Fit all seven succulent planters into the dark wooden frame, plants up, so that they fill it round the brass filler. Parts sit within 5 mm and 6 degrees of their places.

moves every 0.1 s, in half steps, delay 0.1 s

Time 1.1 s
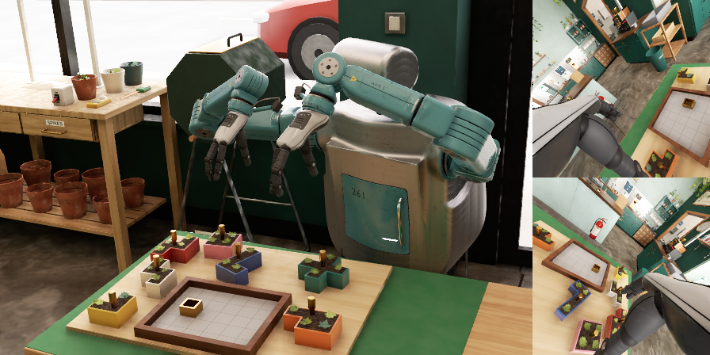C521 R470655663500600500434500425096t515488623i521606624m504606625e449643733 L509631579500600500566500575096t515512623i521394624m504394625e589609574

hold
B499497504
B497490515
B495480529
B493469542
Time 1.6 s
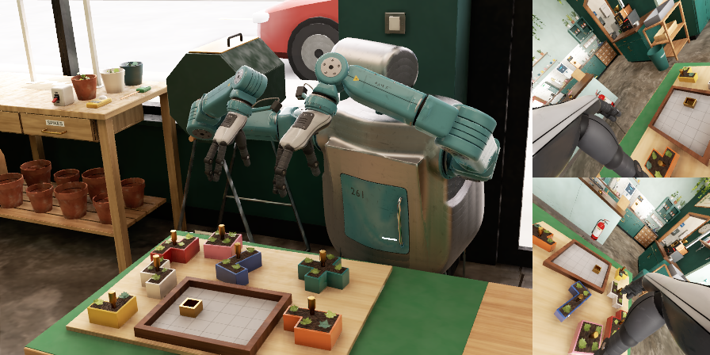C521 R469654661500600500437500422096t515488623i521606624m504606625e445643731 L512631579500600500563500578096t515512623i521394624m504394625e592609578

B491461553
B490455562
B490451569
B490449571
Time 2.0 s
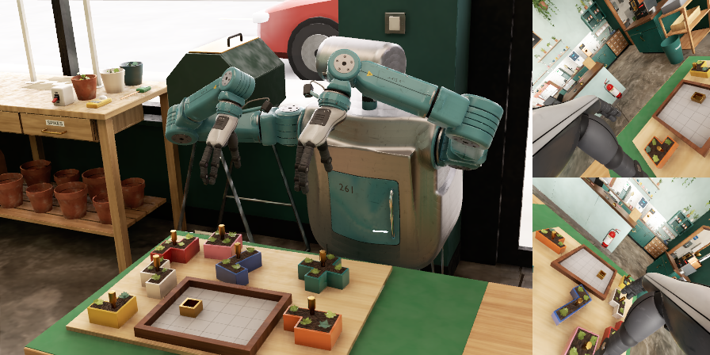C521 R465654657500600500450500413096t515488623i521606624m504606625e433643723 L520631583500600500550500587096t515512623i521394624m504394625e599609591

B490450570
B490453567
B491457561
B492463552
